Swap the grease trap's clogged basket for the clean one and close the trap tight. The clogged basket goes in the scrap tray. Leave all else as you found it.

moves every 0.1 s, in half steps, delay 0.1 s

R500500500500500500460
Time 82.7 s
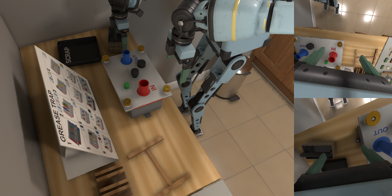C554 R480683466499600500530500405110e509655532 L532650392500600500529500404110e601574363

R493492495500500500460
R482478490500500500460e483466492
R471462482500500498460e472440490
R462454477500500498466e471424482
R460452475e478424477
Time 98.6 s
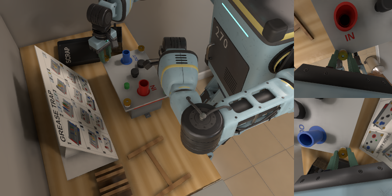C554 R465683434500600500456500410027e505635500 L528683394500600500496500600028e538623318

R500500500500384500500 L502500502500384500500
R500500500500384500500 L502500502500384500500
R500500500500386500500 L502500502500384500500e500510502
R500500500500386500500 L502500502500386500500
R500500500500384500500e498486502 L503500504500386500500
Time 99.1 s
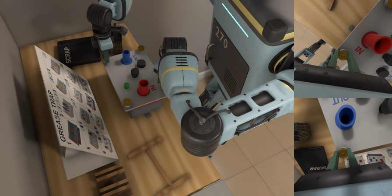C554 R465683434500600500557501418027e504632500 L528683394500600500411500545028e539626318

R500500500500384498500 L503500504500384500500
R500500500500386498500 L501500504500384500500
R500500498498386500500 L501500504500386500500
R500500498498386500500e498488502 L501500504500384500500
R502500498498384498500 L501500504500384500500e500514502
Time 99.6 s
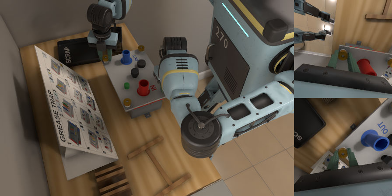C554 R465683434500600500599500510027e504629501 L528683394500600499418500443028e540631318

R502500500498386498500 L501500504500386500500
R502500500498386498500 L499500504500386500500
R502500500500384500500 L498500502500384500500
R502500498500384500500e498490500 L498500502500384500500
R502500498500386498500 L498500502500384500500
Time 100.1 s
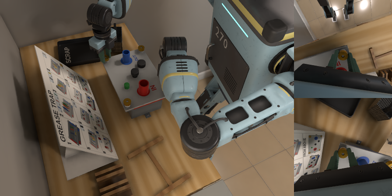C554 R465683434500600500540500592027e503627501 L528683394500600500509500400028e541637319

R502500500500384498500 L498500502500384500500e505516503
R502500500500384500500 L498500502500384500500e504508501
R502500500500390500500 L498500500500390500500e500492498
R502500498500402498500 L498500500500402500500
R502500498500440498500 L500500500500440500500
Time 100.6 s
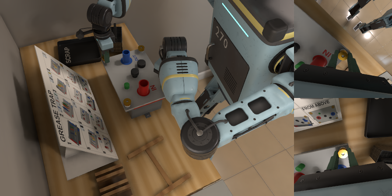C554 R465683434500600500443500582027e503625501 L528682394500600500589500455028e541638319

R502500500500478500500 L500500500500478500500
L500500500500496500500
hold
R500500498500504500510 L500500500500504500510
R500500498500522498500 L500500500500522500509
